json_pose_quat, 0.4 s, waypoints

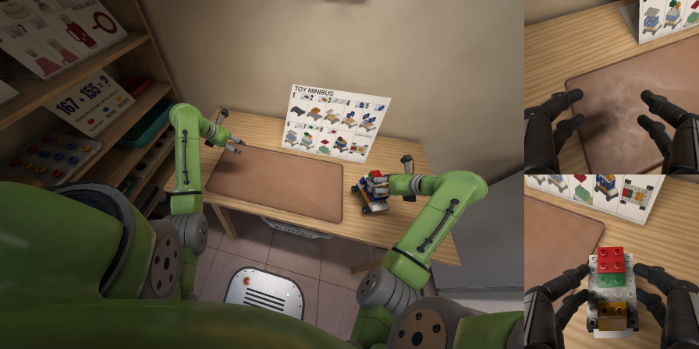R 554 -312 131, 52 24 -82, 41 -91 -1, 54, tips 19 -35 147, 18 35 147, -18 37 147, -18 -37 147. L 569 272 173, 53 -22 -82, -39 -92 0, 72, tips 18 44 147, 18 -44 147, -18 -44 146, -18 44 147. Base. Head 15 56. Camera 102 18 697, 54 15 -83, 26 -96 0
{"right": {"position": [0.554, -0.312, 0.131], "rotation": [0.066, -0.933, -0.201, -0.292], "gripper": 0.054, "thumb": [0.019, -0.035, 0.147], "index": [0.018, 0.035, 0.147], "middle": [-0.018, 0.037, 0.147], "ring": [-0.018, -0.037, 0.147]}, "left": {"position": [0.569, 0.272, 0.173], "rotation": [0.059, 0.935, -0.189, 0.294], "gripper": 0.072, "thumb": [0.018, 0.044, 0.147], "index": [0.018, -0.044, 0.147], "middle": [-0.018, -0.044, 0.146], "ring": [-0.018, 0.044, 0.147]}, "base": [0.000, 0.000, 0.000], "head": [0.266, 0.970]}

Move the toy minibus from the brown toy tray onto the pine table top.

{"right": {"position": [0.554, -0.332, 0.121], "rotation": [0.054, -0.938, -0.173, -0.295], "gripper": 0.055, "thumb": [0.019, -0.035, 0.146], "index": [0.018, 0.036, 0.147], "middle": [-0.018, 0.017, 0.143], "ring": [-0.018, -0.017, 0.143]}, "left": {"position": [0.569, 0.273, 0.173]}, "base": [-0.001, 0.000, 0.000]}
